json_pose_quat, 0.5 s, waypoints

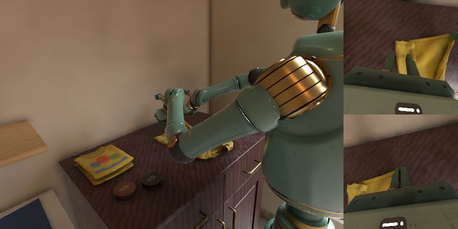R 690 -106 65, 70 3 -71, 5 -100 0, 3. L 613 100 99, 56 -11 -82, -21 -98 -2, 29. Base. Camera -73 672 487, 69 -64 -35, -70 -72 -6
{"right": {"position": [0.690, -0.106, 0.065], "rotation": [0.009, -0.925, -0.022, -0.379], "gripper": 0.003}, "left": {"position": [0.613, 0.100, 0.099], "rotation": [0.023, 0.949, -0.105, 0.297], "gripper": 0.029}, "base": [0.000, 0.000, 0.000]}

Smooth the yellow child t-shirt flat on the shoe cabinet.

{"right": {"position": [0.690, -0.107, 0.065], "gripper": 0.005}, "left": {"position": [0.661, 0.064, 0.082], "rotation": [0.010, 0.933, -0.027, 0.360]}, "base": [0.000, -0.001, 0.000]}
